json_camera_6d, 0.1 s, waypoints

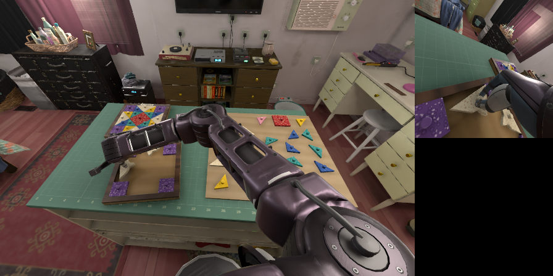R -315 97 613, 0 67 75, -63 -58 51, 1, tips 12 30 105, 13 51 106, 6 37 59, -8 34 53, -18 33 48. Base. Head -28 48. Camera 1422, 0 -67 -74
{"arm": {"position": [-0.315, 0.097, 0.613], "rotation": [-0.775, 0.469, -0.423, -0.632, -0.580, 0.515], "gripper": 0.001, "thumb": [0.012, 0.030, 0.105], "index": [0.013, 0.051, 0.106], "middle": [0.006, 0.037, 0.059], "ring": [-0.008, 0.034, 0.053], "little": [-0.018, 0.033, 0.048]}, "base": [0.000, 0.000, 0.000], "head": [-0.487, 0.836]}

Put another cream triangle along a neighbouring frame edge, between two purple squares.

{"arm": {"position": [-0.315, 0.100, 0.617], "rotation": [-0.767, 0.476, -0.430, -0.642, -0.573, 0.510], "gripper": 0.001, "thumb": [0.013, 0.034, 0.104], "index": [0.014, 0.046, 0.105], "middle": [0.006, 0.037, 0.060], "ring": [-0.008, 0.034, 0.053], "little": [-0.018, 0.033, 0.049]}, "base": [0.000, 0.001, 0.000], "head": [-0.487, 0.836]}
